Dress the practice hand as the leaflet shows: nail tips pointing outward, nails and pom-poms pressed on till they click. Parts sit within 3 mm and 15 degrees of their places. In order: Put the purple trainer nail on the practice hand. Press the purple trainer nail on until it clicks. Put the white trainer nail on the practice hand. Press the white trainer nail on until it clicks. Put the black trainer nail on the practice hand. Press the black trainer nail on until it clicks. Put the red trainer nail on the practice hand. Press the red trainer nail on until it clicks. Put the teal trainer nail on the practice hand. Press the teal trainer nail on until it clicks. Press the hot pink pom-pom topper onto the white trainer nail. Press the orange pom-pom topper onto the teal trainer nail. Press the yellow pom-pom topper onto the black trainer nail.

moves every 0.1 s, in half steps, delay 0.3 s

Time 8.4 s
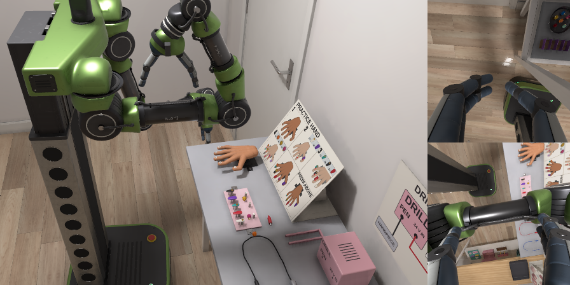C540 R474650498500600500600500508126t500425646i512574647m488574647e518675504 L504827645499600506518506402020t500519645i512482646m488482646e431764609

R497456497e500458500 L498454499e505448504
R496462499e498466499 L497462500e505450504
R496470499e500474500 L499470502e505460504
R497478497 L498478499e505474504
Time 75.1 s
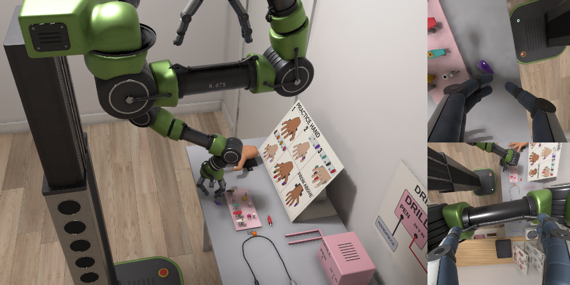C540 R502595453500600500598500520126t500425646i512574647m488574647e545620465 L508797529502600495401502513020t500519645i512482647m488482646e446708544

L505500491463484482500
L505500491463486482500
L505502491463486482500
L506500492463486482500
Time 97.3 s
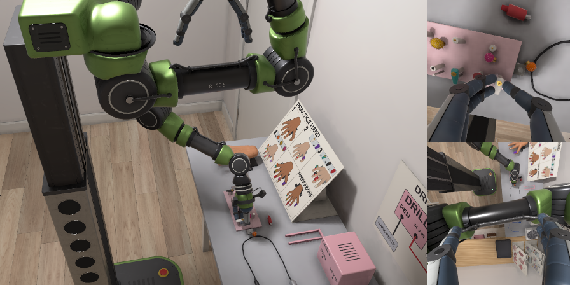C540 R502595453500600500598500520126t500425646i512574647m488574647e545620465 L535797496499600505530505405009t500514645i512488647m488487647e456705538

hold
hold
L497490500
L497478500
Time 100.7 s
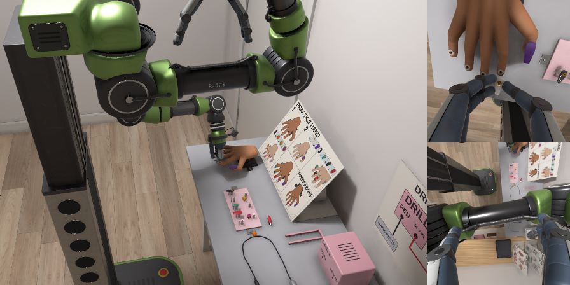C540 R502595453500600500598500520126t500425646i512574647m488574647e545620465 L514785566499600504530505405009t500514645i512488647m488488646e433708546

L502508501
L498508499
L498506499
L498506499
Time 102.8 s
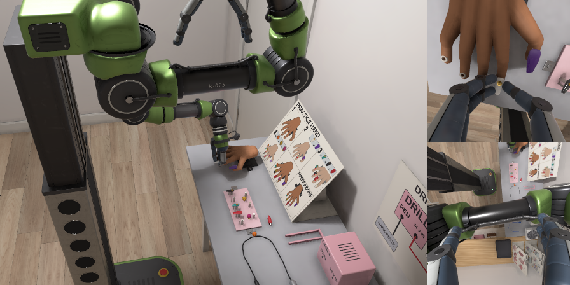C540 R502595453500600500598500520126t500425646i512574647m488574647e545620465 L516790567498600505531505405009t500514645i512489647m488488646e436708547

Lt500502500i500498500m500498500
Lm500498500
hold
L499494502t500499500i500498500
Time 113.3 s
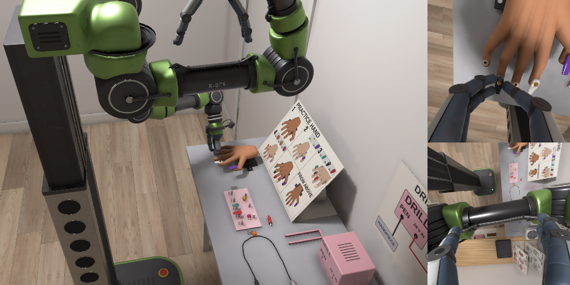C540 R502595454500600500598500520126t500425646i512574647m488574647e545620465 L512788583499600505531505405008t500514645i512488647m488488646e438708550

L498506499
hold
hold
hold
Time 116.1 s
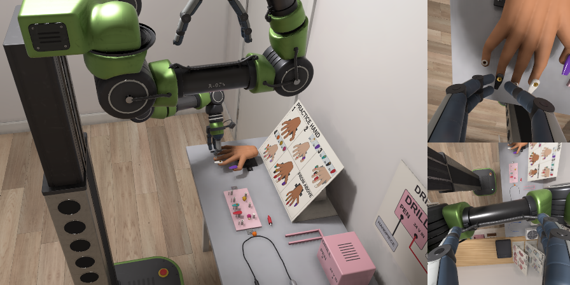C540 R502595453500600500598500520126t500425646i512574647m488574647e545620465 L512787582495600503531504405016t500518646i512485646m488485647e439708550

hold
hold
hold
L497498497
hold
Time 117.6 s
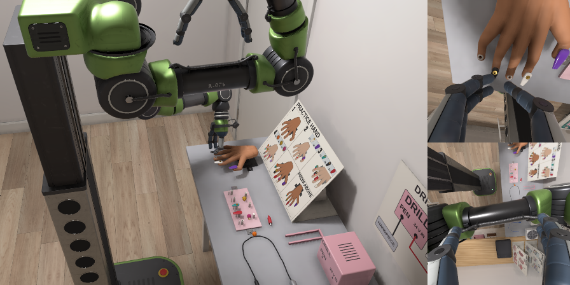C540 R502595453500600500598500520126t500425646i512574647m488574647e545620465 L512784579479598494532501405016t500517646i512484646m488484647e448707556

L498516499
L497520497
L497522497i500498502
L498522499i500498503
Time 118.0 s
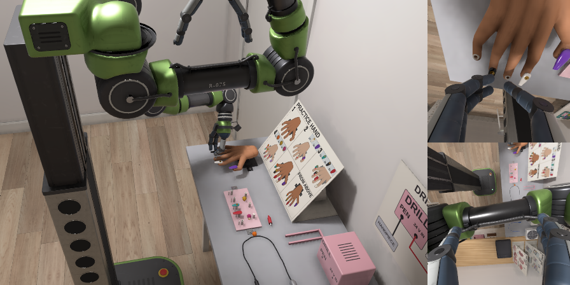C540 R502595453500600500598500520126t500425646i512574647m488574647e545620465 L512785579474596492532500405015t500517646i512485646m488484647e450706557

L500522497i500497504
hold
Li500496506
Li500495506
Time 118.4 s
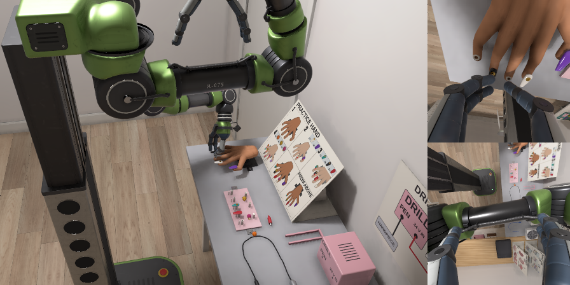C540 R501595453500600500598500520126t500425646i512574647m488574647e545620465 L512786579474596492532501405015t500517646i512486643m488484647e451706557

Li500495507
L498518496i500494507
L498506496i500493507
L499492492t500502500i500491506m500498500
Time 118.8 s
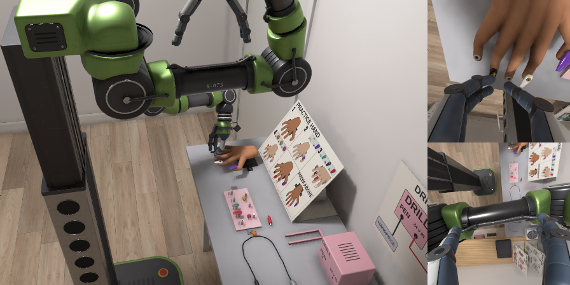C540 R501595453500600500598500520126t500425646i512574647m488574647e545621465 L512786579474596493533501405015t500517646i512486644m488484647e451706557

L505482473498502499500i500490505
L509476448498502496500i500491503
L518476416502502491500i500496500
L521484390505502488500i500503497
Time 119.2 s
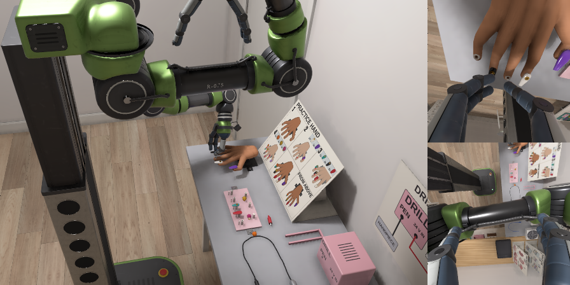C540 R502595453500600500598500520126t500425646i512574647m488574647e545621464 L512785579474596493532501405016t500517646i512484648m488484647e450706557

L527492374506502487500i500505496
L529498368506502487500
L532500368506502487500i500502499
L534500369504500485500
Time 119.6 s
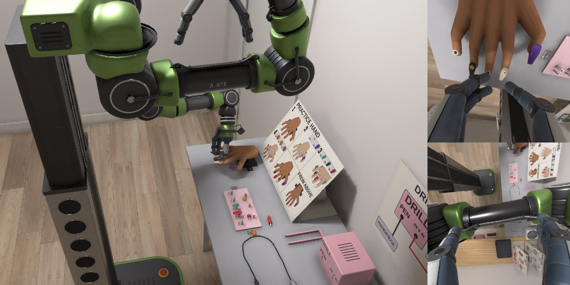C540 R502595454500600500598500520126t500425646i512574647m488574647e545620465 L516782567478597494531501405022t500519646i512478650m488482647e445708552

L534500369504500485500i500501500
L534498369504502485500
L531498369506502484500
L531502372506502484500
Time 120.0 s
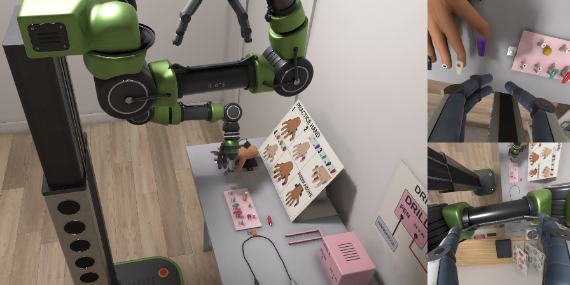C540 R502595453500600500598500520126t500425646i512574647m488574647e545620465 L522782541486599499530504405020t500519646i512482647m488482647e441708547

L528514385503500487500
L525528401503500490500
L517540426
L514544446499500494500
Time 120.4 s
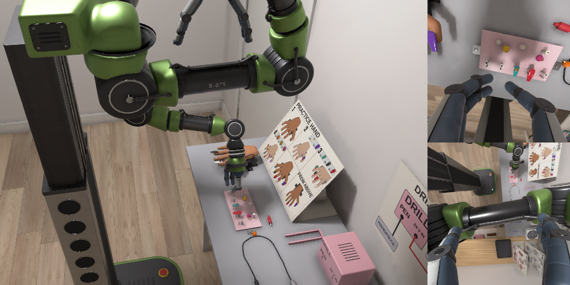C540 R502595453500600500598500520126t500425646i512574647m488574647e545620465 L528782521493600503529505405020t500519646i512482647m488482647e442708545

L506532471
L502516488500500497500
hold
hold
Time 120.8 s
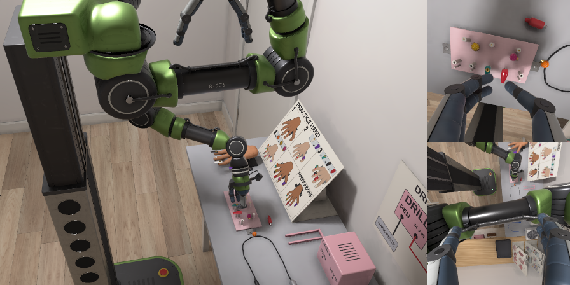C540 R502595453500600500598500520126t500425646i512574647m488574647e545620465 L532789506498600505530506405020t500519646i512482647m488482647e448707542

hold
hold
hold
hold
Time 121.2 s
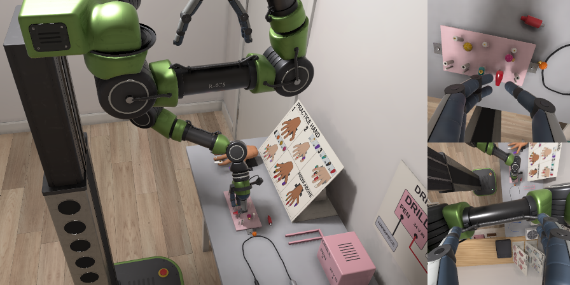C540 R502595453500600500598500520126t500425646i512574647m488574647e545620465 L532790505499600505530505405020t500519646i512482647m488482647e448707542

L500508500
L500518500
L499528502497500500500
L499530502
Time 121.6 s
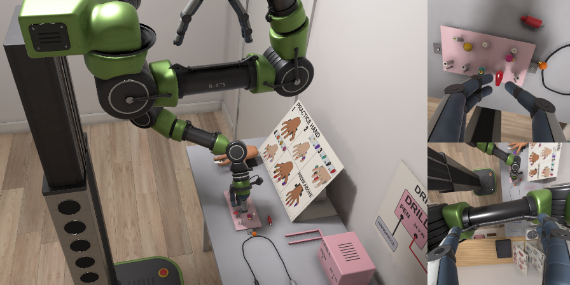C540 R502595453500600500598500520126t500425646i512574647m488574647e545620465 L532790505499600505530505405020t500519646i512482647m488482647e448707542

L499526502
L497518500
L497512500
hold
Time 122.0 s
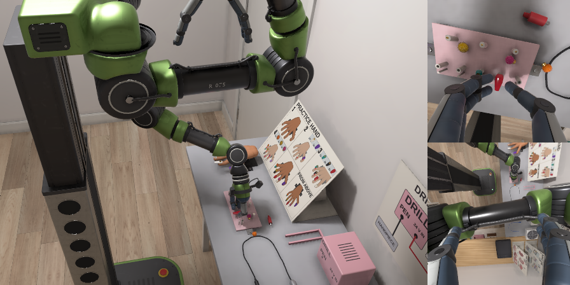C540 R502595453500600500598500520126t500425646i512574647m488574647e545620465 L533796505498600504530504405020t500519646i512482647m488482647e451707541

hold
hold
Lt500495500i500505500m500504500
Li500506500m500505500
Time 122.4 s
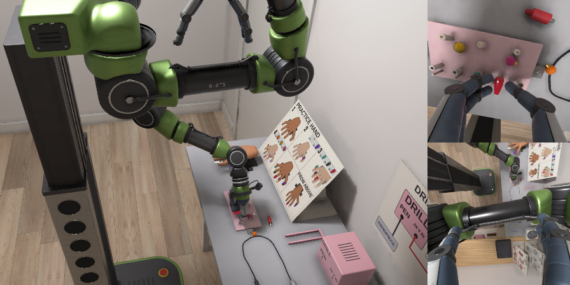C540 R502595453500600500598500520126t500425646i512574647m488574647e545620465 L532797505498600504530504405020t500519646i512482647m488482647e451706541

Lt500494500i500506500m500505500
Lt500494500i500506500m500505500
Lt500498499i500503499m500502499
Lt500495497i500505497m500504498
Lt500494497i500506497
Lt500493497m500505498
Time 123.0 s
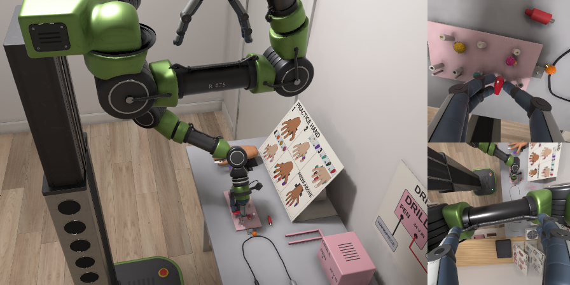C540 R502595453500600500598500520126t500425646i512574647m488574647e545620465 L533797505498600504530504405011t500514646i512487648m488486647e451706541

Lt500494498i500506498
hold
hold
L498490499
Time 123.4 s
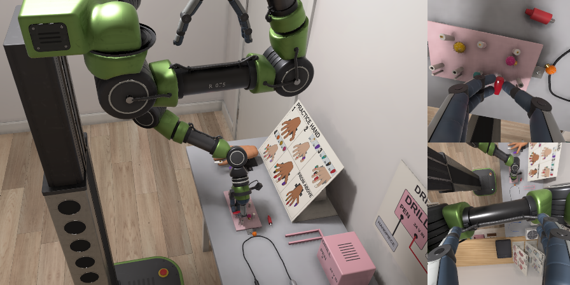C540 R502595453500600500598500520126t500425646i512574647m488574647e545620465 L532797505498600504530504405010t500514645i512487647m488487646e451706541

L497478500
L497462500
L497450503
L493436518
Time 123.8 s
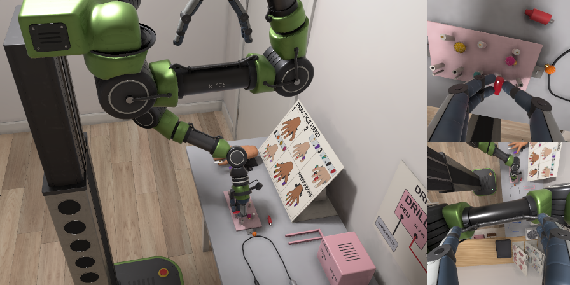C540 R502595453500600500598500520126t500425646i512574647m488574647e545620465 L533796505498600504530504405010t500514645i512487647m488487646e451706541

L488428537
L475446568
L466470594
L459490612
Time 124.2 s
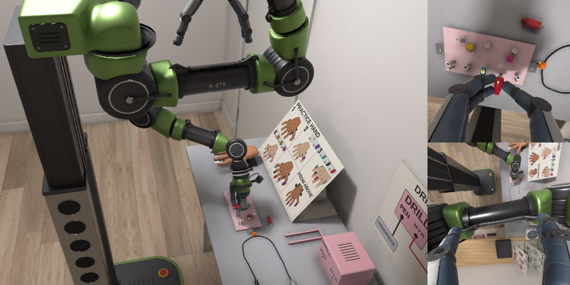C540 R502595453500600500598500520126t500425646i512574647m488574647e545620465 L532787507499600504530504405010t500514645i512487647m488487646e448707542

L460498617
L460500617
L460502617
L458502616
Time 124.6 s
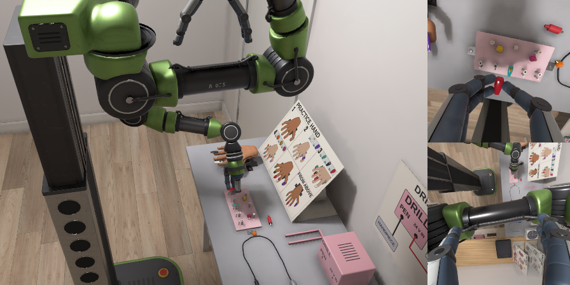C540 R502595453500600500598500520126t500425646i512574647m488574647e545620465 L526782525499600503530504405010t500514645i512487647m488487646e436708546

L458502616
L460500617
L460500617
L460502610
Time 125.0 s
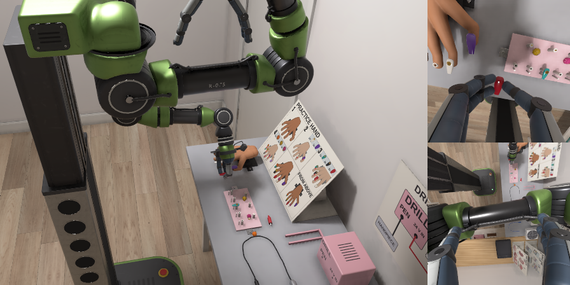C540 R502595453500600500598500520126t500425646i512574647m488574647e545620465 L519782543499600503530503405010t500514645i512487647m488487646e431708546

L465506601
L473514582
L481518560
L489516535
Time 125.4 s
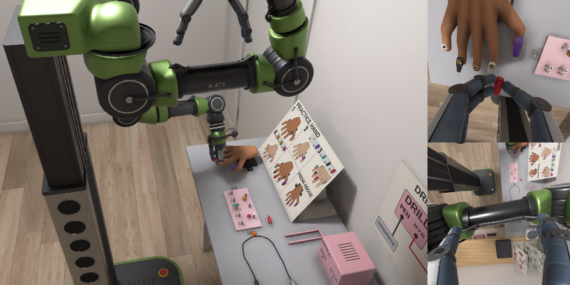C540 R502595453500600500598500520126t500425646i512574647m488574647e545620465 L512782563499600503530503405010t500514645i512487647m488487646e430708545

L494508516
hold
hold
hold
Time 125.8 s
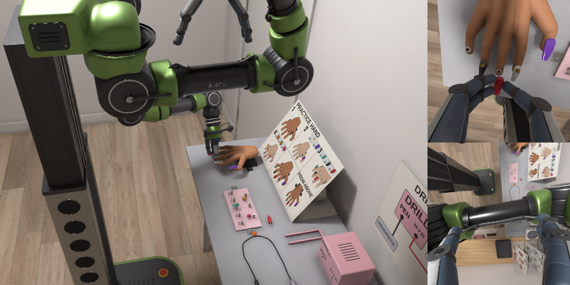C540 R502595454500600500598500520126t500425646i512574647m488574647e545620465 L510785574499600503530504405010t500514645i512487647m488487646e432708546

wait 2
L503502500502498501500
L507506501503494500500
L510508501503492500500
L510510501501492498500
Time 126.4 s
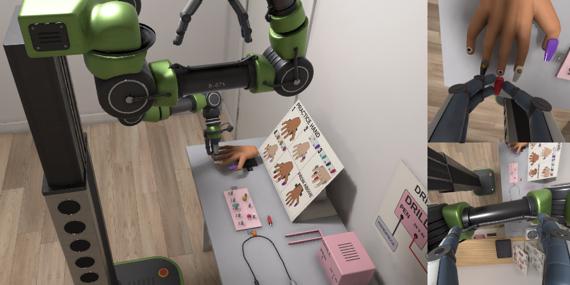C540 R502595453500600500598500520126t500425646i512574647m488574647e545620465 L509785574498600504530504405010t500514645i512487647m488487646e432708546

L506510499
L501510498
L498508499
L497508500
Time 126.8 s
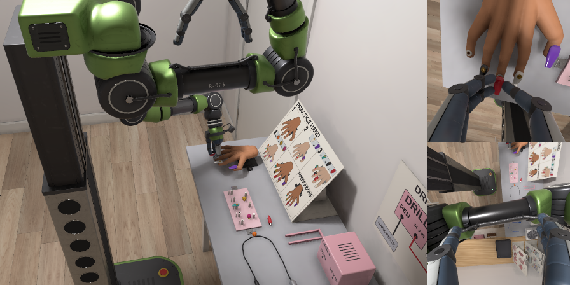C540 R502595453500600500598500520126t500425646i512574647m488574647e545620465 L511787574498600505534505406010t500514645i512487647m488487646e433708546

L497506500
L498506499
hold
hold
